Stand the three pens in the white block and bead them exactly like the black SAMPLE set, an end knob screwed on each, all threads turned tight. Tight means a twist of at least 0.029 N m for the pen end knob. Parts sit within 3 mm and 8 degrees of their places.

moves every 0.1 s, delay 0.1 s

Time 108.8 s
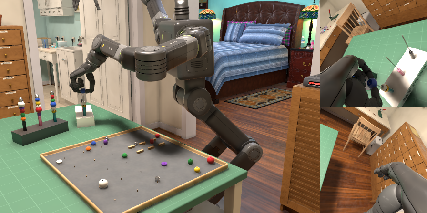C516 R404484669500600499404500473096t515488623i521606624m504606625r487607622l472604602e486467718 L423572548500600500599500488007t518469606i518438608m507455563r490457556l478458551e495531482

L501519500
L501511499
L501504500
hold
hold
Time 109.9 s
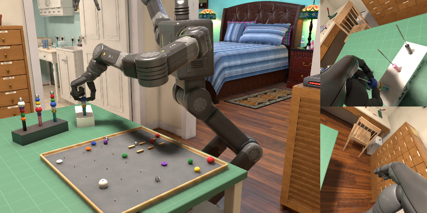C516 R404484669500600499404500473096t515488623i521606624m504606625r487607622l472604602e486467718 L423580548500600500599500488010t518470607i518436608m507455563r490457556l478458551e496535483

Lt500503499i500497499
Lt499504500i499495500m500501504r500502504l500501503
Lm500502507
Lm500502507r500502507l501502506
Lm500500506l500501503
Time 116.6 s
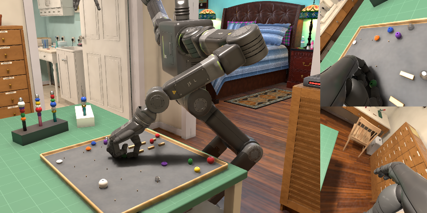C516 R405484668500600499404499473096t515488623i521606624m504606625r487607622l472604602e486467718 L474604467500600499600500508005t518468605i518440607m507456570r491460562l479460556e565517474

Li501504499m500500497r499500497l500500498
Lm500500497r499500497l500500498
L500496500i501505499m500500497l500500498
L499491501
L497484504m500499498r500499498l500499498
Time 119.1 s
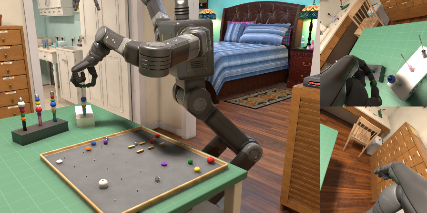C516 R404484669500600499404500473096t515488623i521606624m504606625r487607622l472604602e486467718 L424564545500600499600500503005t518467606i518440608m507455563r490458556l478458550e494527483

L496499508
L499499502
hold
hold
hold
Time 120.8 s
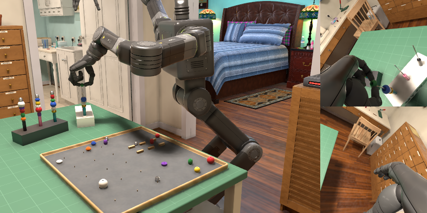C516 R404484669500600499404500473096t515488623i521606624m504606625r487607622l472604602e486467718 L423565548500600499600500503005t518468607i519440607m507455563r490458556l478458550e492528484

L501504500
L501504499
L501504499
L501503499
hold
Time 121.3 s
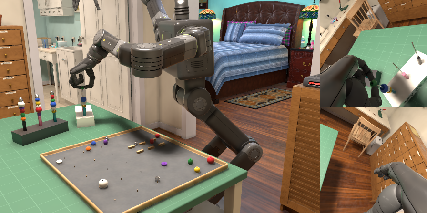C516 R404484669500600499404500473096t515488623i521606624m504606625r487607622l472604602e486467718 L423567548500600499600500503005t518468607i519440607m507455563r490458556l478458550e492529484

hold
L500500500
L500504500
L501509500
L501513500
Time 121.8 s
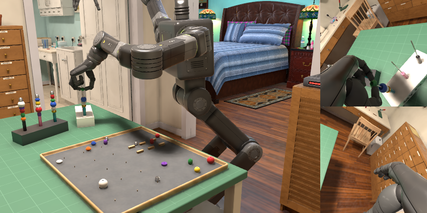C516 R404484669500600499404500473096t515488623i521606624m504606625r487607622l472604602e486467718 L423570548500600499600500503005t518468607i519440607m507455563r490458556l478458550e492530484

L500515499
L500512499
L501506499
L501502500
hold
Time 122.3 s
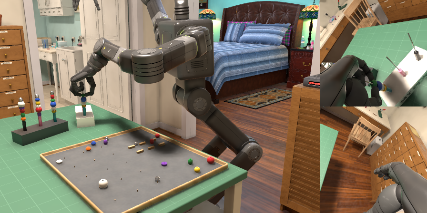C516 R404484668500600499404500473096t515488623i521606624m504606625r487607622l472604602e486467718 L423575548500600499600500503005t518468607i519440607m507455563r490458556l478458550e493533484

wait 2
Lt500498499i500502499
Lt500500499i500501500
Lt500501500i500499500
Lt500502500i500499500
Lt500503500i500498499
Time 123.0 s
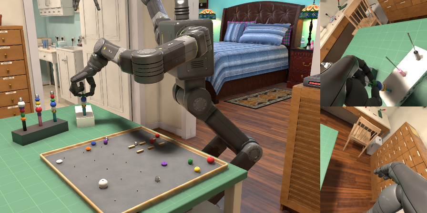C516 R404484669500600499404500473096t515488623i521606624m504606625r487607622l472604602e486467718 L423575548500600499600500503006t518468606i518439608m507455563r490458556l478458550e493533484

Lt500503501i500497500
Lt499505500i499494500m500501504r500500503l500501503
Lt499503500m500502507r500501504
Li499497500m500502507r500502507l501502506
Lm499500506l500501503
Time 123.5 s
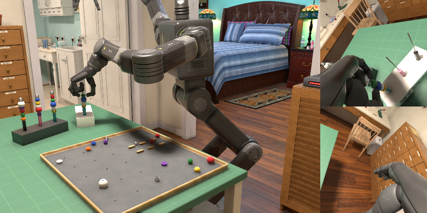C516 R404484669500600499404500473096t515488623i521606624m504606625r487607622l472604602e486467718 L423575549500600499600500503014t517474607i518433607m507456568r490458559l478459553e493533484

Lm499500504r500500504
Lm500500503r500500502l500500502
L501495499r500500502
L501488499
L501479499r500500502l500500502
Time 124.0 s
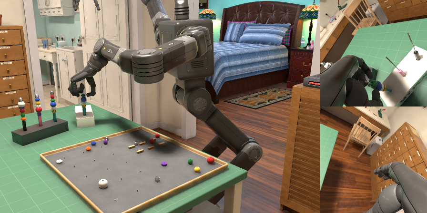C516 R404484669500600499404500473096t515488623i521606624m504606625r487607622l472604602e486467718 L423574548500600499600500503014t517474607i517432607m506457574r490460565l478460558e493532484

L501469500500500499500r500500501e496482500
L500464500l501500501e495479501
L500466500l501501501e495482502
L501475500e497488501
L501484499
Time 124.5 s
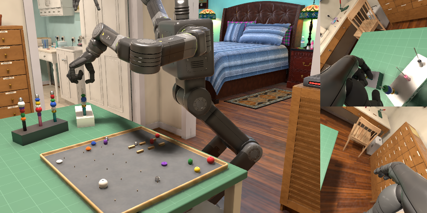C516 R404484669500600499404500473096t515488623i521606624m504606625r487607622l472604602e486467718 L423559549500600499600500503014t517474607i517432607m506457574r490460566l479461560e491524484

L501492499
hold
hold
hold
Lt500500501i499499502
Lt501506509i498491511
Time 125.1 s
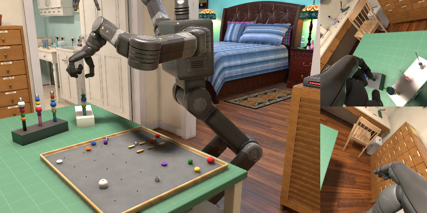C516 R404484669500600499404500473096t515488623i521606624m504606625r487607622l472604602e486467718 L423556549500600499600500503015t517474607i517432608m506457574r490460566l479461560e491523484

Lt500519516i497477517
Lt499531515i498470513
Lt500531507i500476505
Lt499519501i502486499
Lt498508499i501494499
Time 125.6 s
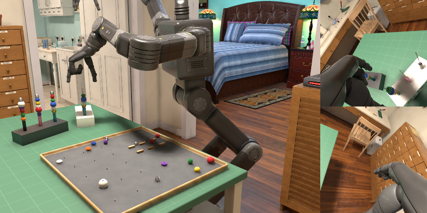C516 R404484669500600499404500473096t515488623i521606624m504606625r487607622l472604602e486467718 L423556549500600499600500503068t517510624i515397624m506457574r490460566l479461560e491523484

Lt498502499
hold
L502500496500501500500t500495501i500507501
L506501491500503498500t500489501i500513501
L512504484500506496500t500484501i500516501
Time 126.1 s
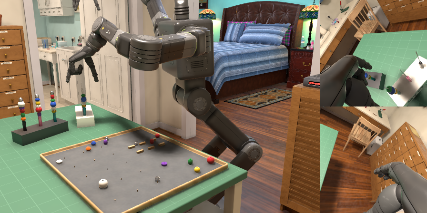C516 R404484669500600499404500473096t515488623i521606624m504606625r487607622l472604602e486467718 L424556547502600499600498501062t516507624i515403625m506457574r490460566l479461560e492523483

L517508477500509494500t500487500i500513500
L523512471500511492500t500488500i500513500
L529515467501512492500t500487500i500513500
L534517466502513492500t500486500i500512500
L537517467503513493500t500489500i500512500
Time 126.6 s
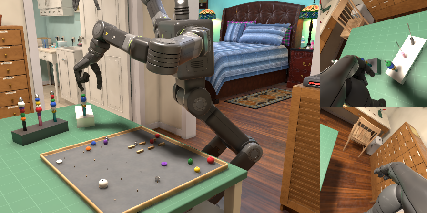C516 R404484668500600499404500473096t515488623i521606624m504606625r487607622l472604602e486467718 L438563533514599499597486481029t515485624i515424625m506457574r490460566l479461560e510526474

L538516469504512495500t500491500i500512500
L539517470504511497500t500492500i500505500
L540518471505509498500t500491500i500505500
L540517472505508499500t500498499i500504499l500500499
L541518473505507501500t499500500i500502500
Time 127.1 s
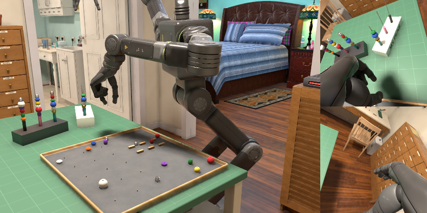C516 R404484668500600499404500473096t515488623i521606624m504606625r487607622l472604602e486467718 L459573518519598504591483462011t515472624i515436625m507457574r490460566l479461560e540525470

L541518474504506503500t500501500
L541519473503504505500t500495499i500503499m500500499r500500499
L540519473501502506500t500499500i500501500m500500501r499500500l500500501e556480514
L540520473499501507500t500499500i500501500m500500501e553480518
L539521473498499508500t500496499i500504499m500500499r500500499l500499499e549480521
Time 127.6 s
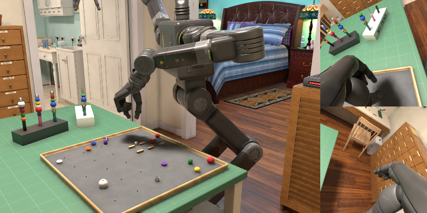C516 R405484668500600499404500473096t515488623i521606624m504606625r487607622l472604602e486467718 L481583504510599506589494456010t515472624i515437625m507457574r490460566l479461560e570515476

L535520475497498508500t500501500i500499500m499500500r501500500l501500500
L528517480496498506500t500497499i500503499m500500499r500500499l501500499
L519512485496498504500t500501501i500497501m500500501r500500501l500500501
L509507491497499502500t500499500i500501500
L503503496t500495499i500504499m500500498r500500498l500500498
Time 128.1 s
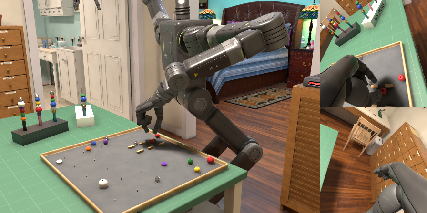C516 R405484668500600499404499473096t515488623i521606624m504606625r487607622l472604602e486467718 L494591495500600500591500459007t515470624i516438625m506457574r490460566l479461560e584509485

Lt500500501i500498500m500499500r500501500l501500500
Lm500500501r500500501
Li499496501r500500501l500500501
Lt500501500
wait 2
L497500501
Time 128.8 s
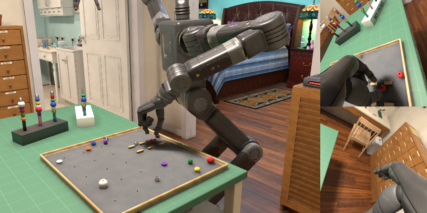C516 R405484668500600499404499473096t515488623i521606624m504606625r487607622l472604602e486467718 L494591495500600500591500459008t515470624i515436625m507457575r490460566l479461559e584508485

hold
hold
hold
L499502500
L499505500
L499508500
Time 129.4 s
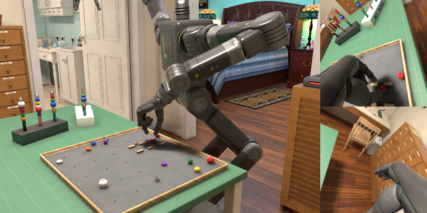C516 R405484668500600499404499473096t515488623i521606624m504606625r487607622l472604602e486467718 L494592495500600500591500459008t515470624i515436625m507457575r490460566l479461559e583509484

L499510500
L499511500
L499513500
L499511500
L499507500
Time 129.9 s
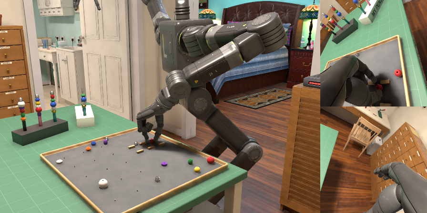C516 R405484668500600499404499473096t515488623i521606624m504606625r487607622l472604602e486467718 L494597495500600500591500459008t515470624i515436625m507457575r490460566l479461559e581510483

hold
hold
L500501500
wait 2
Lt500495500i501504500
hold
Lt500495500i501505500
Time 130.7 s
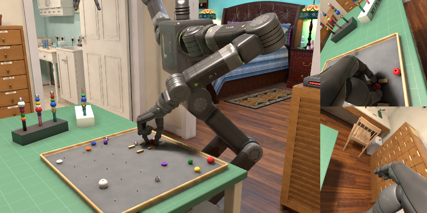C516 R405484668500600499404499473096t515488623i521606624m504606625r487607622l472604602e486467718 L493599495500600500591500459006t515468624i515437625m507457575r490460566l479461559e580510482

Lt500495500i500505500
Lt500496500i500505500
Lt500499499i500503499
Lt501498499i501504499m500500498r500500499l500500499
Lm500500497r500499498l500500498
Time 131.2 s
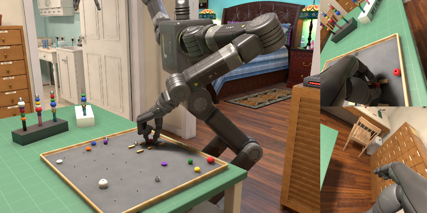C516 R405484669500600499404499473096t515488623i521606624m504606625r487607622l472604602e486467718 L493599495499600500591500459002t515465625i515440626m507457574r490460566l479461559e580510482

Lt501495499i501505499r500500498
Lt500495499m500500498r500500498
hold
hold
L501501499
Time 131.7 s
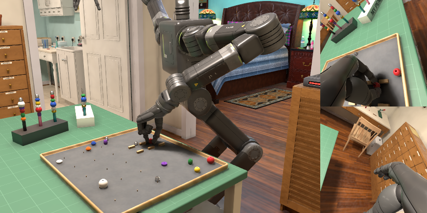C516 R405484668500600499404499473096t515488623i521606624m504606625r487607622l472604602e486467718 L493599495499600500591500459001t515464624i516440626m507457571r490460563l478461557e580510482

L502501498
L504501497
L506501496
L505501497
L503501497
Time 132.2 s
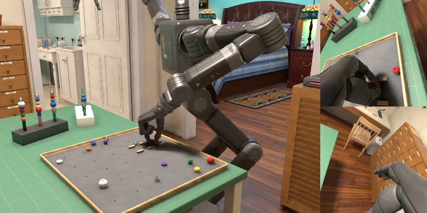C516 R405484668500600499404499473096t515488623i521606624m504606625r487607622l472604602e486467718 L495599494500600500591500459001t515464624i516440626m507457571r490460563l478461557e582510483

L502501498
hold
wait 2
Lt500498499i500503499
Lt499500500i500501500
Lt500501500i500499500
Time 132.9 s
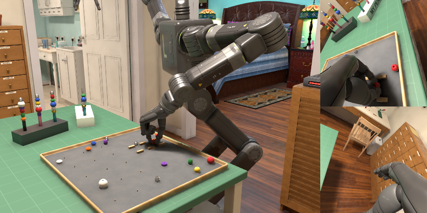C516 R405484668500600499404499473096t515488623i521606624m504606625r487607622l472604602e486467718 L496599494500600500591500459001t515465624i516440626m507457571r490460563l478461557e582509483

Lt500502500i500498500
Lt501502500i500497500
Lt501503500i500496500
Lt500505500i499494500m500500501r500500501l500500501
Lt500504500i499494500m500500502r500500502
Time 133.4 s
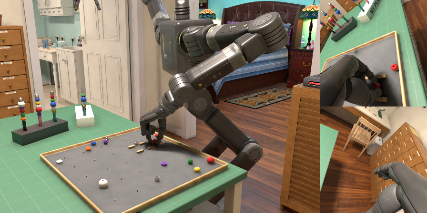C516 R405484668500600499404499473096t515488623i521606624m504606625r487607622l472604602e486467718 L496599494500600500591500459005t515467624i516438626m507457571r490460563l478461557e582509483

Lt500505500l501500502
Li499496500m500500502r500500502
Lt500506501
hold
L500498499t499507501
L500495499t500504501i500499500
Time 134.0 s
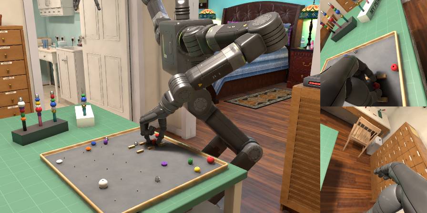C516 R405484668500600499404499473096t515488623i521606624m504606625r487607622l472604602e486467718 L496599494500600500591500459009t516469624i515433625m507456574r490460566l479461559e582509483

L500490499t499500500i501503499m500500499r500500499l500500499
L499484500t500498500m500500498r500500498l500500498
L499483501m500500497r500500497
L499486501i500501500l500499498
L499491500t500501500i500497501m499500502r500500502l500500502
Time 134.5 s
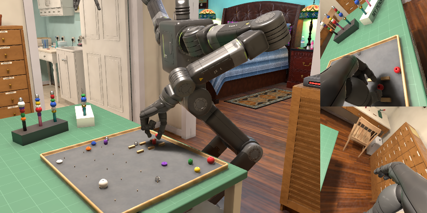C516 R405484668500600499404499473096t515488623i521606624m504606625r487607622l472604602e486467718 L496593494500600500591500459008t515469624i516436624m507456572r490460564l479461558e585508486

Lt500499500i500499501m499500502r500500501l500500501
Lt499502501i499499501m500500503r500500502l500500502
Lt500499500i500502500m500500501
Lt500502500i500501500
Lt500503500i499499500
Lt500512502i499490502
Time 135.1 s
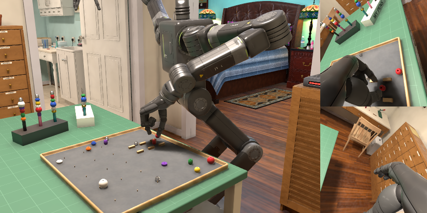C516 R405484668500600499404499473096t515488623i521606624m504606625r487607622l472604602e486467718 L496591494500600500591500459010t515471624i516435626m506457574r490460566l478461559e585508486

Lt500521502i499474501
Lt500532500i499473500
Lt500531497i500473497
Li501483497
hold
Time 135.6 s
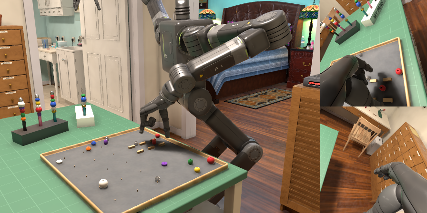C516 R405484668500600499404499473096t515488623i521606624m504606625r487607622l472604602e486467718 L496591494500600500591500459066t515508624i515398625m506457574r490460566l478461559e585508486

Lt500504499
Li500499500
Li500499500
L499500500500502500500t500490501i500505501
L499500500500506500500t500488501i500510501
L498501500500511500500t500488501i500513501
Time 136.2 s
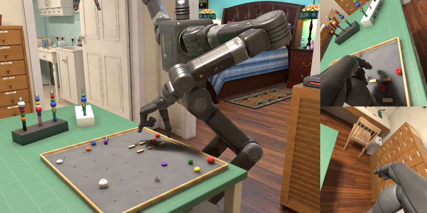C516 R405484668500600499404499473096t515488623i521606624m504606625r487607622l472604602e486467718 L496591494500600500590500456060t515504624i515401625m506457574r490460566l478461559e585508486

L498502500500516500500t500491499i500513494
L499503500500521500500t501490493i500512488
L499503500500525500500t501487484i501512483
L499503501500528500500t501490484i501510488
L499503501500528499500t500492489i501510494
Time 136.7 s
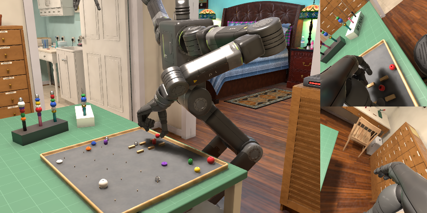C516 R405484668500600499404499473096t515488623i521606624m504606625r487607622l472604602e486467718 L496593494499600500565500424031t516486611i516423609m506457574r490460566l478461559e579513481

L499503500500528499500t501489496i501510499
L499502500500528500500t501490499i501505500
L499502500500529500500t501490499i501505500
L499502500500528500500t499501500i500501500
L499503501500528499500t499505499i500501499m500500498r500500499l501500499
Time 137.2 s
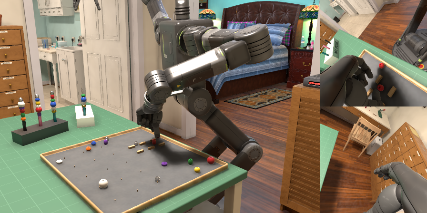C516 R405484668500600499404499473096t515488623i521606624m504606625r487607622l472604602e486467718 L496594494499600500519500402014t517473607i518433608m506457574r490460566l478461559e568518475

L499503501499528499500t500504500i500502500m501500500r500500501l501500500
L499502501499528500500t501497500m500500501
L499502500500529500500t501496500m500500501
L499503500500528499500t500495500i500501500
L499503501500529499500t500500499
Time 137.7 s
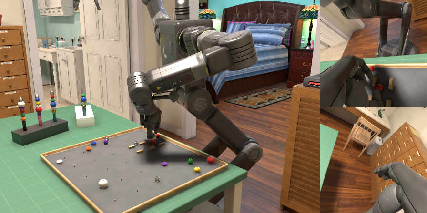C516 R405484668500600499404499473096t515488623i521606624m504606625r487607622l472604602e486467718 L496596494499600500467500406013t517474606i518434608m506457574r490460566l479461559e555522472

L499503501500526500500t500500499i500502500m500500498r500500498l500500499
L500503501499522500500t500498500i500501500m500500501r499500500l500501500
L500502500499515500500t500499500m500500499r500500499
L500501500500509500500t500500501i500499500m500500501r500500501l500500501
L500500500500504499500t500499500
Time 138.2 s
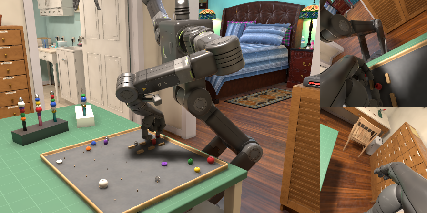C516 R405484668500600499404499473096t515488623i521606624m504606625r487607622l472604602e486467718 L496597494499600500437500423011t517473606i518435608m506457573r490460566l479461559e548524470

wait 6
L500499501
hold
L500499500
hold
L500500500
L499505501
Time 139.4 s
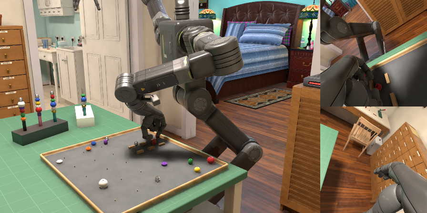C516 R405484668500600499404499473096t515488623i521606624m504606625r487607622l472604602e486467718 L496597494500600500436500423010t517471606i518435608m506457574r490460566l479461560e548524470

L498510501
L498512501
L499512500
L500509500
L500505500
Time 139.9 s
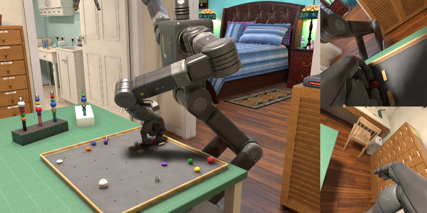C516 R405484668500600499404499473096t515488623i521606624m504606625r487607622l472604602e486467718 L496603494500600500436500423010t517471606i518435608m506457574r490460566l479461560e546526470

hold
L499501500
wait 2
Lt501498500i500501501
Lt500495500i500504501
hold
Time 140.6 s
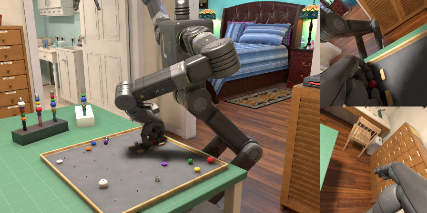C516 R405484668500600499404499473096t515488623i521606624m504606625r487607622l472604602e486467718 L496604494500600500436500423009t518470606i518435607m506457574r490460566l479461560e546526470

Li500504500
Li500504500
Lt500499500i500504500
Lt500498500i500504500
Lt500501500i500501500r500500499l500500499
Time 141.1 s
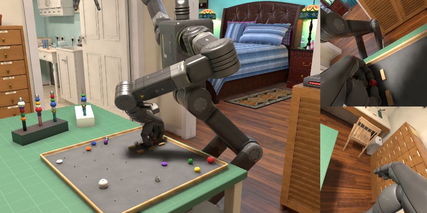C516 R405484668500600499404499473096t515488623i521606624m504606625r487607622l472604602e486467718 L496604495500600500436500423003t517466606i518440607m506457574r490460566l479461560e546526470

Lt501498498i501502498m500500497r500500497l500500497
Li501503498
Lt501496498i501504499m500500497r500500497l501500497
Li500503500m500500497r500500497l501499497
Lm500500497r500500497
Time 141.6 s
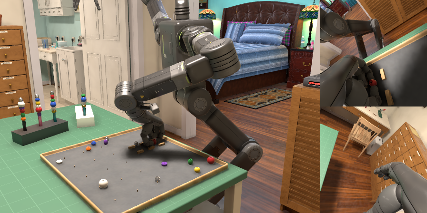C516 R405484668500600499404499473096t515488623i521606624m504606625r487607622l472604602e486467718 L496604494500600500436500423002t518466605i519441607m506457570r490460562l479460556e545526470

L500500500t500496499i500503499m500500497r500500497l500500498
Lm500500497r500500497l500500498
Lm500500497l500500498
L499496500
L499491500m500500497r500499498l500499498
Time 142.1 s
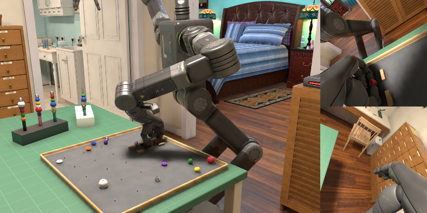C516 R405484668500600499404499473096t515488623i521606624m504606625r487607622l472604602e486467718 L496603494500600500436500423002t517466606i518441607m507457566r490460558l479460553e546526470

L497484502500499501500t500498499i500502500m500499498l500499499
L493478506500498500500m500499500r499498500l500499500
L481477516500494500500m500500502r499499502l500500502e488497499
L468478525500489500500t501499500m500500503
L461478530500486500500r500500502l501501502
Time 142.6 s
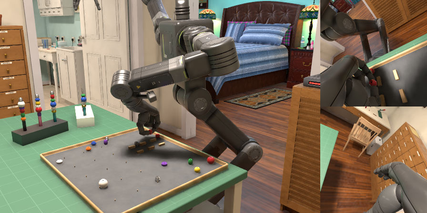C516 R405484668500600499404499473096t515488623i521606624m504606625r487607622l472604602e486467718 L488593500499600500443500418002t517466606i518441608m507456566r490459559l478459553e542525470

L460480531500484500500
L461480531500482500500
L463480530501482500500t500497499
L463480529501481501500t500496498i501503498r500499499l500499499
L464482529500481501500m500500499r500499498e477495503
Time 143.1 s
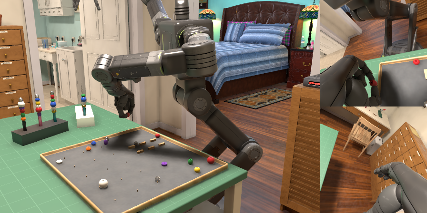C516 R404484668500600499404499473096t515488623i521606624m504606625r487607622l472604602e486467718 L467583516500600500472500404002t518466606i518441608m507456567r490459560l479460554e528526470

L465482528500482500500i501504498m500500498l500499498
L465482528500482500500m500500497r500499498
L465482528500481501500t500496499r500499498l500500498
L464482529500481501500m500499498r500499498
L463482529500482501500
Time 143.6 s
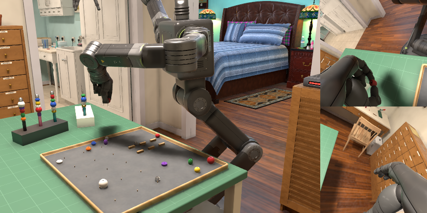C516 R404484668500600499404499473096t515488623i521606624m504606625r487607622l472604602e486467718 L447574530500600499505499400002t517466606i519441607m507456564r490457557l478459551e514523473

L462481530500482501500e469491512
L460481531501482501500e468489514
L461482531501484500500e466489517
L467486527500488500500
L474490521500491501500
